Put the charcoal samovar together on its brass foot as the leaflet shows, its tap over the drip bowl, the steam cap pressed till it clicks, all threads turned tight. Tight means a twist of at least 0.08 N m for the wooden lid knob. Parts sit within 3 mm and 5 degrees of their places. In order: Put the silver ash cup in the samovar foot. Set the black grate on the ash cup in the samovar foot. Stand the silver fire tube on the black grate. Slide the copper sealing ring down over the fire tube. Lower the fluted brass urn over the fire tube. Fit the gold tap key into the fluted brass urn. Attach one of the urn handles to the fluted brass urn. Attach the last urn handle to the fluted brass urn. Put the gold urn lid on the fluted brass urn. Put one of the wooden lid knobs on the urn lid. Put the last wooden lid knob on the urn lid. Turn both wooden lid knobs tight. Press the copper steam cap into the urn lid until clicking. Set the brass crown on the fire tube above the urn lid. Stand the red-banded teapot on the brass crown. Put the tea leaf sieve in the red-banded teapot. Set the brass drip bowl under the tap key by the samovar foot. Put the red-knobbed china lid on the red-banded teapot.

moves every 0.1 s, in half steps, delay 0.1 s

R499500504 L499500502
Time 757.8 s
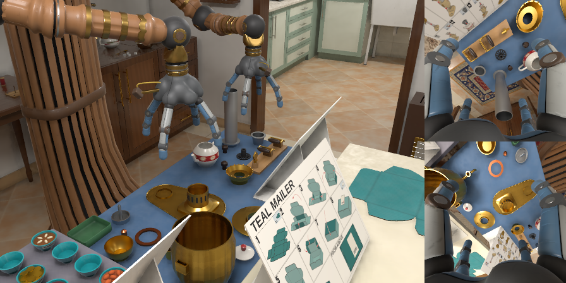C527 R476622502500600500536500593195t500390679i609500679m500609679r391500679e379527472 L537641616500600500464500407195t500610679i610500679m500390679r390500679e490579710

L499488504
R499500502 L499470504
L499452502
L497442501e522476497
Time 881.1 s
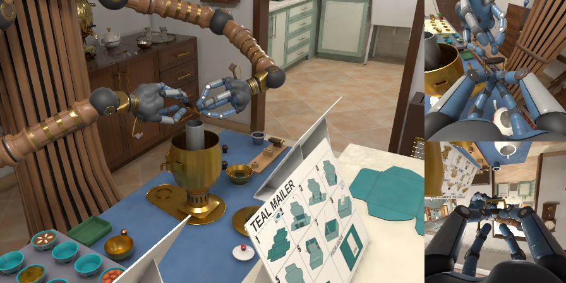C527 R470623566569529566466432565033t500473679i526500679m500526679r474500679e327629483 L490633579408529474461421547005t500515676i510502675m500491675r487499677e508578685

Lt498493496
Lt498493496
Lt498493496
Lt498493496
Lt498493496
Lt498493496
Lt498493496
L496500499t498493496
R496502499 Lt498493496
Lt498493496
Lt498493496
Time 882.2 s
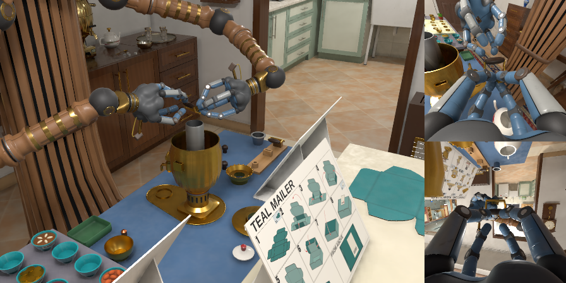C527 R470623566569529566467432565033t500473679i526500679m500526679r474500679e327629483 L489633579408529474461421547005t500515676i510502675m500491675r487499677e508578685

Lt498493496
Lt498493496
Lt498493496
Lt498493496
Lt498493496
Lt498493496
R502504507 Lt498493496
R513510519498504499500 Lt498493496
R521514526 Lt498493496
R522514528500504500500 Lt498493496
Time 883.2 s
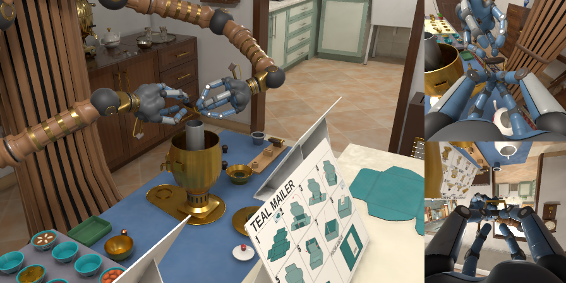C527 R471624567570530565467432566033t500473679i526500679m500526679r474500679e328631485 L489633579408529474461421547005t500515676i510502675m500491675r487499677e508578685

R520512523 Lt498493496
R515510520 Lt498493496
R511508512 Lt498493496
Lt498493496
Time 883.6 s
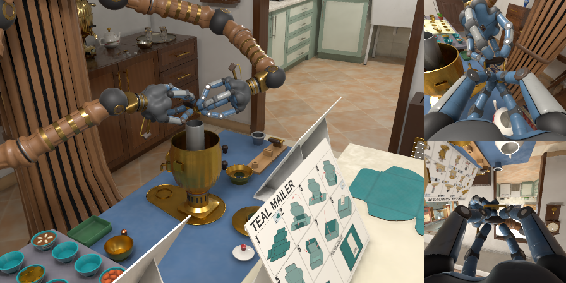C527 R476627572571530564468432566033t500473679i526500679m500526679r474500679e333635489 L489633579408529474461421547005t500515676i510502675m500491675r487499677e508578685

Lt498493496
Rt500502500i498500500m500498500r503500500 Lt498493496
Rt500505500i495500500m500495500r505500500 Lt498493496
Rr505500500 Lt498493496
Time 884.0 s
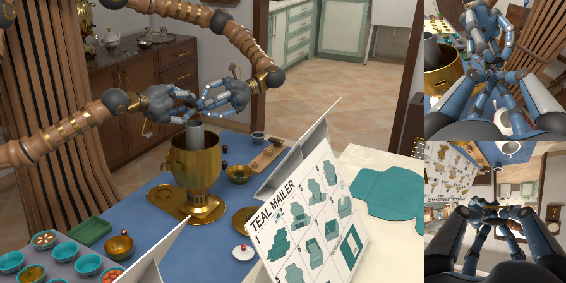C527 R477627573571530564468432566032t500474679i526500679m500526679r475500679e334635490 L489633579408529474461421547005t500515676i510502675m500491675r487499677e508578685

Rt500505500i495500500m500495500r506500500 Lt498493496
Rt500501499i497501498m500497498r503500498 Lt498493496r515502491
Rt500505497i492501495m500492495r509500495 Lt498493496
Rt500508495i487501492m500486492r514499492 Lt498493496m500510494
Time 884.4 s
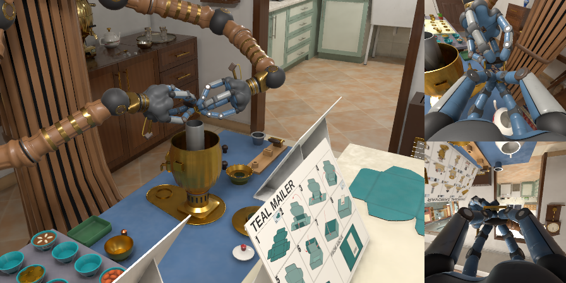C527 R477627573571530564468432566026t500477679i523499680m500523680r477500680e334635490 L489633579408529474461421547004t500515676i509501675m500491675r487499677e508578685

Rt500510495i485501492m501485492r515499492 Lt498492496
Ri486501493m501487493 Lt498492496
Rm502488494 Lt498492496
Ri487502494r513497493 Lt498492495
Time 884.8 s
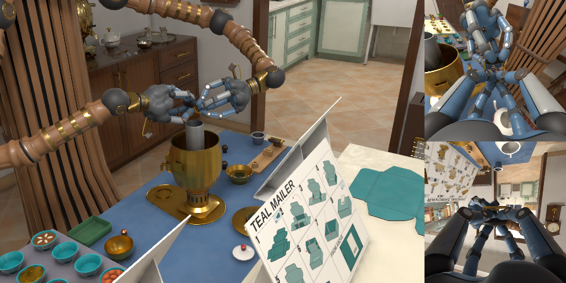C527 R477627573571530564468432566023t500478678i521498678m499521678r479501678e334635490 L489633579408529474461421547005t500515677i509502675m500491675r487499677e508578685

Ri487503494 Lt498492495
Lt498492495
Lt498492496
Lt498492496
Rm503488494r513496493 Lt498492496
R497500497 Lt498492495
Lt498492495
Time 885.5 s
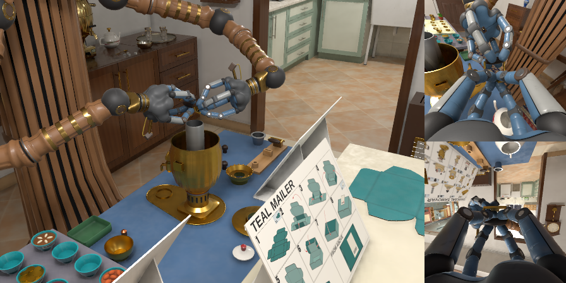C527 R477627573571530564468432566023t500478678i521498678m499521678r479501678e334635490 L489633579408529474461421547005t500515677i509502675m500491675r487499677e508578685

Lt498492495
R496500499i487504493m504488494r513495493 Lt498492495r514502492
Lt498492495
L497502501t499496498i494499497m500506497r508501496
Lt500499500i499499500m500501500r501500500
Ri488505494m505488494r513494493 Lt500501500i501499500m500499500r499500500
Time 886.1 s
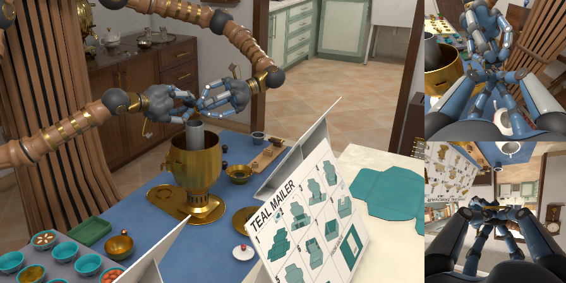C527 R477627573571530564468432566023t500478678i521499678m499521678r479501678e334635490 L489633579408529474461421547005t500515677i509502675m500491675r487499677e508579685

Lt500501500i502500500m500498500r499500500
Lt500502499i502500499m500498499r498500499
Lt500502499i502500499m500498499r498500499
Lt500507500i508499501m500492501r493501500
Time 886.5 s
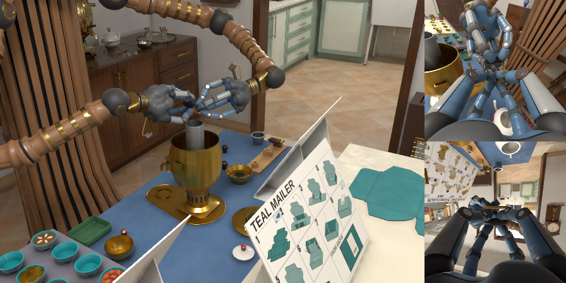C527 R477627573571530564468432566023t500478678i521499678m499521678r479501678e334635490 L489633579408529474461421547010t500517677i512502676m500488676r485499678e508579685

Lt500508501i510499502m500490502r492501501
Rt500509495m506489494r513493493 Lt500508502i510499503m500490503r493501502
Lt500502501m500493502
Lt500499501i504499502
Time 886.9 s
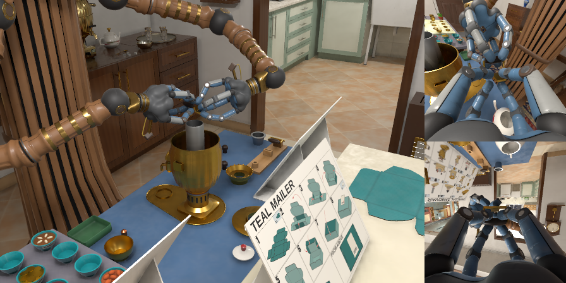C527 R477627573571530564468432567023t500478678i521499678m499521678r479501678e334635490 L489633579408529474461421547027t500526678i520501677m500479677r478499678e508579685

Lm500498501
L508498502r499500500
L529490507
Ri487506493r513492493 L542486512499500497500t500502500i503500500m500498500r497500500
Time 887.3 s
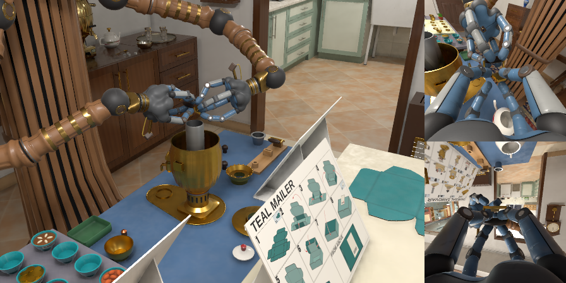C527 R477627573571530564468432567023t500478678i521499678m499521678r479500678e334635490 L490633579408529474461421547030t500525679i524500679m500476679r476500679e508578685

L538490512497502495500
L529494509493506489500m500498500
L519496506485512476500
R495498496503502503500 L515500507480520466500e510468495
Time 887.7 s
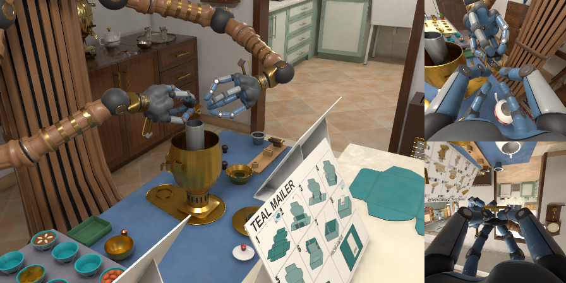C527 R477627573571530564468432567023t500478678i521499678m499521678r479500678e334635490 L499630582409532475459424550033t500527679i526500679m500474679r474499679e509576683

R492498493509504511500m507489495e503506509 L516504507477524461500e511464493
R490496486515506520500e503508511 L518508508475528460500e511468493
R488492479522510528500 L522512511475532460500e508472496
R486490472526514536500 L523514512477534461500e509472492
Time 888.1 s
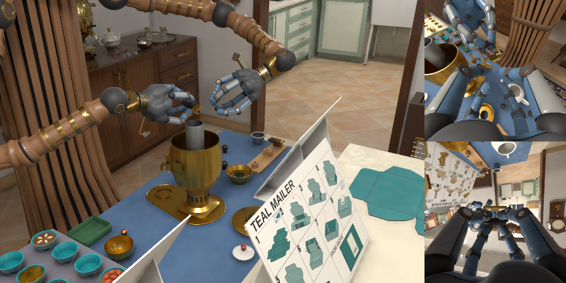C527 R476627571570532564476426563023t500478678i521499678m499521678r479500678e334636491 L503632584417552482452447569034t500527679i527500679m500473679r473499679e511570684

R483490467526514536500 L527516513480536464500e508474490
R481490462526514536500 L527518515482538465500e508474490
R479490460526516538500 L527522515484540465500e508474488
R478488457526516538500 L528524518488542467500e508472488
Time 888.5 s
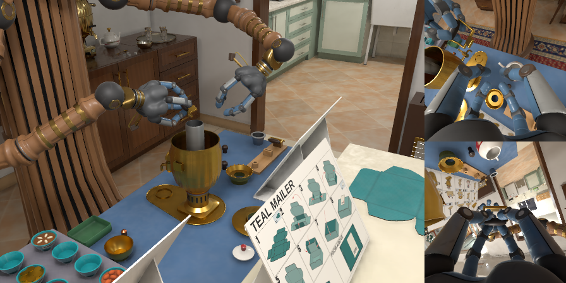C527 R473624564568538563504412547023t500478678i521499678m499521678r479500678e332637493 L510636587430571493462472588034t500527679i527500679m500473679r473499679e512565683

R477488455526516536500 L530526518489544469500e506480487
R478488453526518536500t499510495i487507493m508489494 L532530519490546472500e507480484
R478488453526518536500 L532532519492546472500
R476490450524518537500 L534532519496548473500
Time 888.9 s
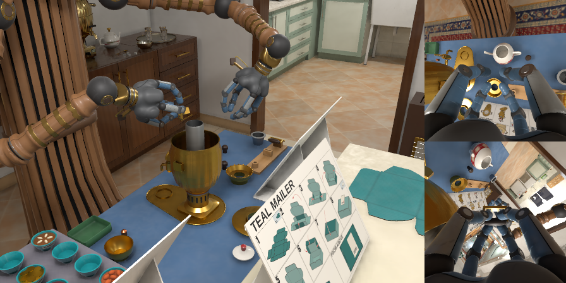C527 R469622554565544563535410527023t500478678i521499678m499521678r479500678e331637492 L518643592448585506489487599034t500527679i527500679m500473679r473499679e513561681

R477492446524520537500 L533534521498550474500
R477492446524520537500 L534536524502550475500e506480481
R477492446524520535500 L536538524503550478500e507478477
R477494446522522535500 L536540524506550481500
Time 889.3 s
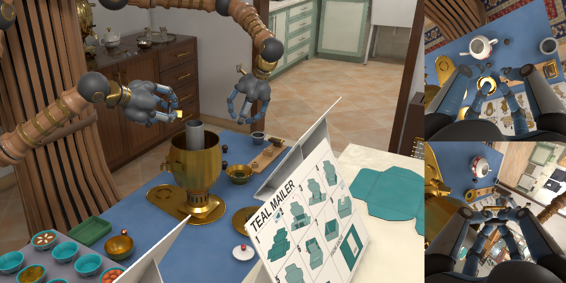C527 R464620543561550562562421503023t500478678i521499678m499521678r479500678e329634488 L527651597469593519524488596034t500527679i527500679m500473679r473499679e514558679

R480496445522522537500 L536542524508550482500
R483496444522522537500 L538542525512550483500
R482498446522522537500e499468466 L538542525514552483500e507490465
R484498446520524534500e496468467 L538544525517552487500e506490462
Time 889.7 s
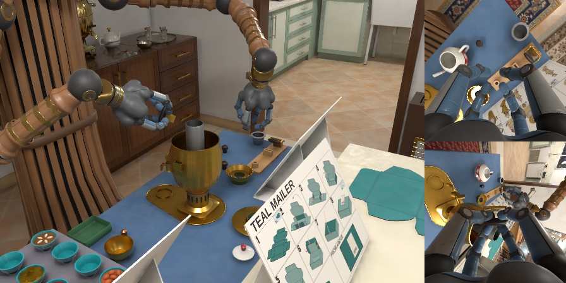C527 R460619531557556561579442479023t500478678i521499678m499521678r479500678e328630483 L536659603491594532557478579034t500527679i527500679m500473679r473499679e516556674

R486500445520526534500e500470468 L538546527519550487500e505496459
R488504448520526536500 L538548527523548488500
R489506450520526536500 L539548528526548490500
R493508451518526535500 L537548529528546492500
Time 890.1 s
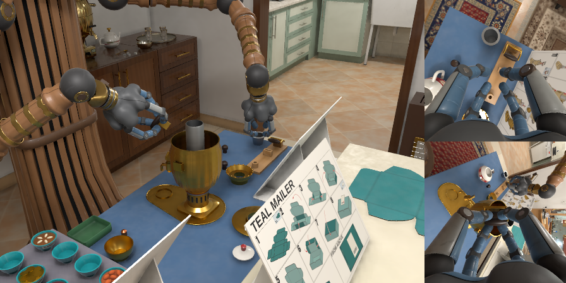C527 R457619519552561560585470456023t500478678i521499678m499521678r479500678e327624477 L546669609514588544579463549034t500527679i527500679m500473679r473499679e517555666

R495510452518526535500 L535546528527542494500
R498512455518528535500 L531538523525534495500
R502514456516528535500e511470472 L520528517518524495500e497530478
R504518461515528532500e513470473 L511518512511514497500e495532496
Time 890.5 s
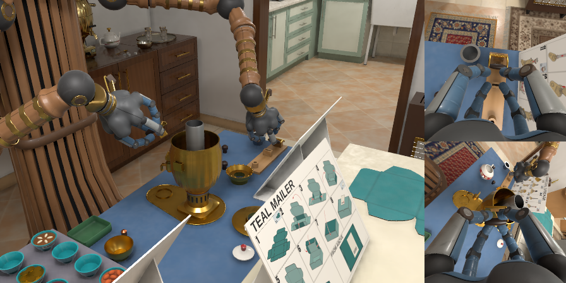C527 R456620509548565559579497439023t500478678i521499678m499521678r479500678e328619472 L554677614531579553588455517034t500527679i527500679m500473679r473499679e517559657

R507520465514530534500 Le497518503
R511524466516530535500
R514528469514530534500 L499500502
R517530474513530532500 L499502502
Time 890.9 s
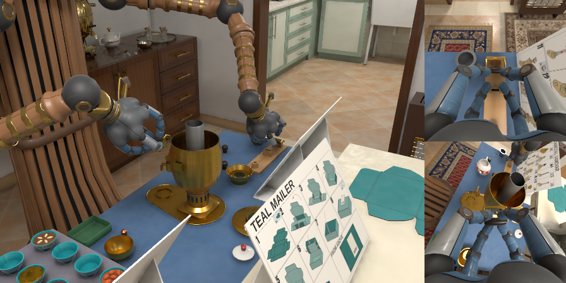C527 R458625499542570557558528423023t500478678i521499678m499521678r479500678e330614467 L557680616536575556588453505034t500527679i527500679m500473679r473499679e516563657

R519528479510526526500
R515522486508520521500t499510495i487508493
R511516493504516514500
R506510496502510507500
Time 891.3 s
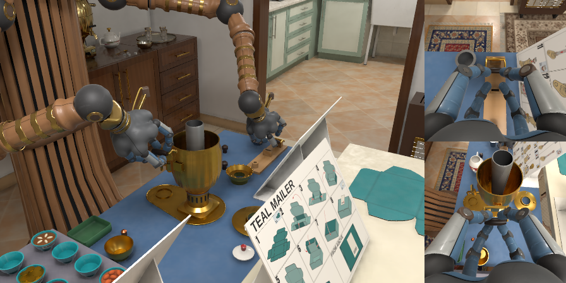C527 R461631494537574556535545418023t500478678i521499678m499521678r479500678e336611465 L557680616536575556588453506034t500527679i527500679m500473679r473499679e516563657

R502506501501504503500
R499502502
hold
hold
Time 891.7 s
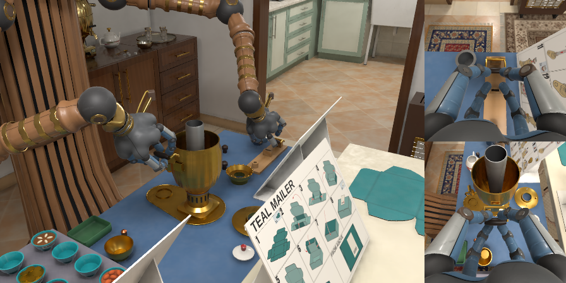C527 R463633494537574555529547417023t500478678i521499678m499521678r479500678e337611465 L557680616537575556588453506034t500527679i527500679m500473679r473499679e516563657

hold
hold
hold
R499500502 L499500502
R499500504
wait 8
R500504506496500494500
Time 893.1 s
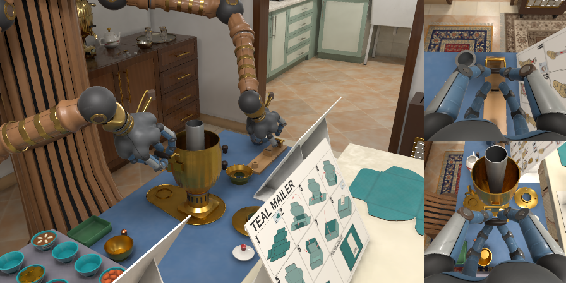C527 R463633494537574555529547417023t500478678i521499678m499521678r479500678e337611465 L557680616536575556588453506034t500527679i527500679m500473679r473499679e516563657

R501504515491500489500e492506506
R501506521489500484500t499510495m508488494e483514513
R503506524486500479500e479524520
R502506526486500479500
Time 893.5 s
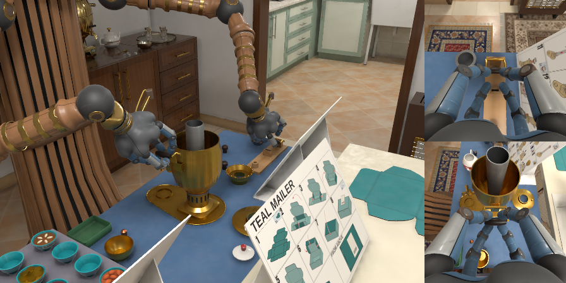C527 R463633496541575552532542415023t500478678i521499678m499521678r479500678e334614467 L557680616536575556588453506034t500527679i527500679m500473679r473499679e516563657

R501504521487500481500
R501504515490500486500
R501504511494500492500
R500506506497500495500
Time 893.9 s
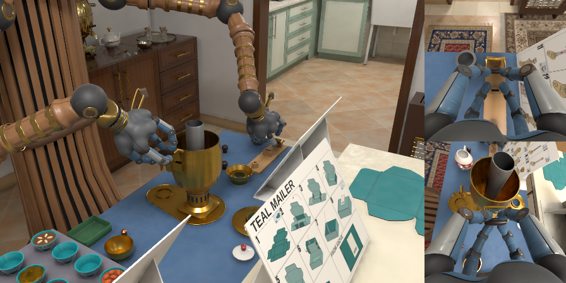C527 R465634500553572544538527411023t500478678i521499678m499521678r479500678e329620473 L557680616536575556588453506034t500527679i527500679m500473679r473499679e516563657

R499508504
R497508501
R497508501
R497506503
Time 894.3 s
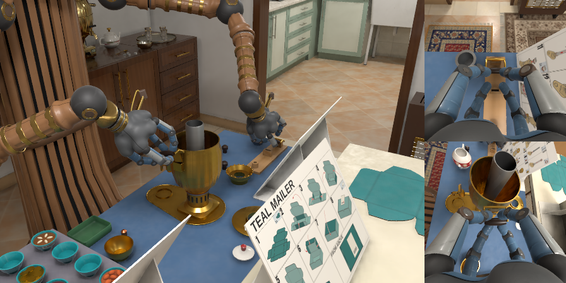C527 R465635501555572543538525411023t500478678i521499678m499521678r479500678e328621474 L557680616536575556588453506034t500527679i527500679m500473679r473499679e516563657

R497504503
R497502501501500503500
R499502502503500505500
R504502499510500514500
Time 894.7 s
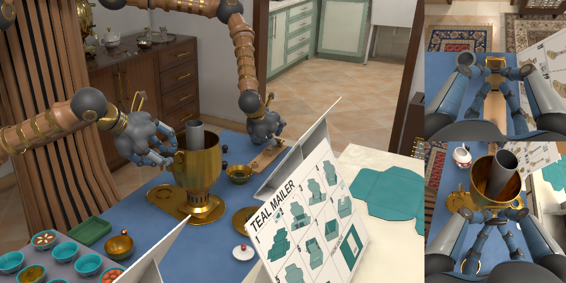C527 R465637501554572544538525411023t500478678i521499678m499521678r479500678e328621474 L557680616536575556588453506034t500527679i527500679m500473679r473499679e516563657

R508502494515500524500
R511504493519500527500
R513506494519500525500e555462467
R508508496511500516500e536474480
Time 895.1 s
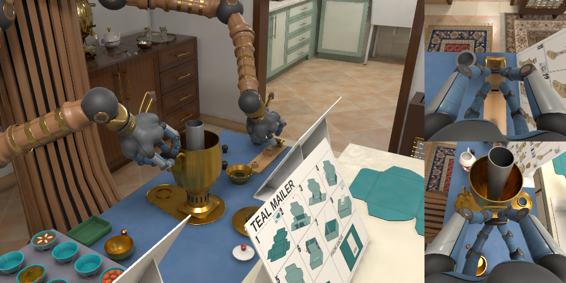C527 R466637501543575551533540414023t500478678i521499678m499521678r479500678e336616469 L557680616536575556588453506034t500527679i527500679m500473679r473499679e516563657

R500512500
R499516502
R499518502
R500516500
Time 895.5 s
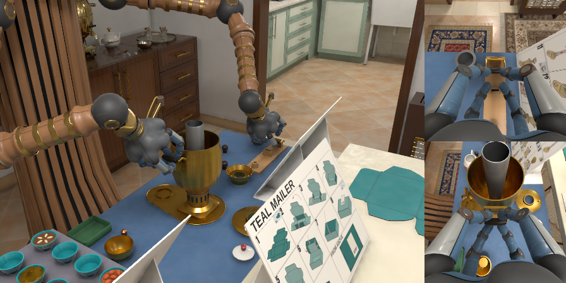C527 R467639500537575555530547417023t500478678i521499678m499521678r479500678e340614468 L557680616536575556588453506034t500527679i527500679m500473679r473499679e516563657

R500514500
hold
hold
Rt499510495i488508494m509487493
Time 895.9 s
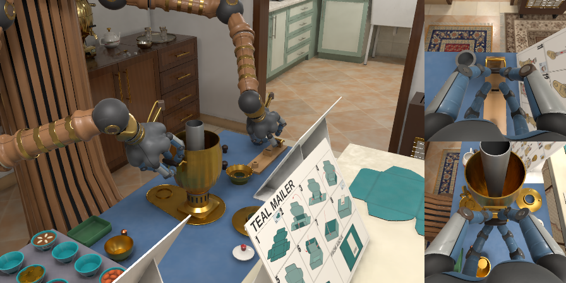C527 R467642500537575555530546417023t500478678i521499678m499521678r479500678e340615469 L557680616536575556588453506034t500527679i527500679m500473679r473499679e516563657

hold
Rt499508496i491504495m504490495r510496495
Rt500503499i497502499m502497499r503498499
Rt500499500i501500500m500501500r499500500
Rt500499500m500501500r499499500
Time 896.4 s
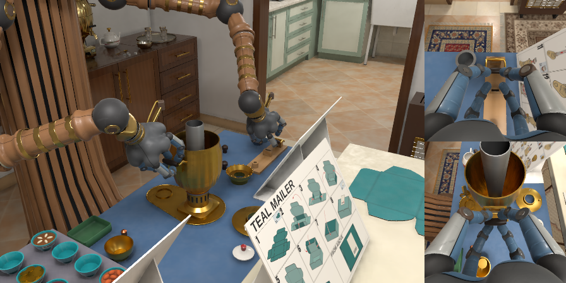C527 R467642500537575555530546417023t500478678i521499678m499521678r479501678e340615469 L557680616536575556588453506034t500527679i527500679m500473679r473499679e516563657

Rt500498500i502501500m501502500r498499500
Rt500498500i502501500m501502500r498499500
Rt500497500i503501500m501503500r497499500
Rr497499499
Rt500499500r499500500
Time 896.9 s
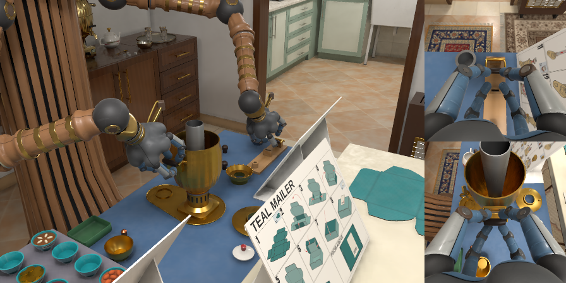C527 R467642500537575555530546417030t500475678i524499678m499524679r475501679e340615469 L557680616536575556588453506034t500527679i527500679m500473679r473499679e516563657

hold
R496498499 L501504504
R489484488 L508518515500502500500
R480468477t500502500i498500500m501497500r503499500 L514534528500504500500e495528515
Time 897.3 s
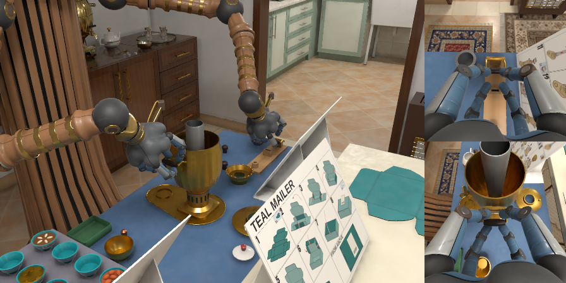C527 R467642500537575555530546417032t500474678i526500678m499526679r474501679e340615469 L557680616536575556588453506034t500527679i527500679m500473679r473499679e516563657

R479464474498498499500t500507500i493500500m501495500r505499500 L515536530e494532519
R482470477495492496500t500509500i491500500r505500500 L511530525t500497500i498500500m500503500r502501500
R482476477486482491500t500504500i496500500m500495500r505500500 L508516513501502498500t500495500i496500500m500505500r505501500
R482478477479472487500t500504500i495500500m500495500r506500500 L501508504i496500500
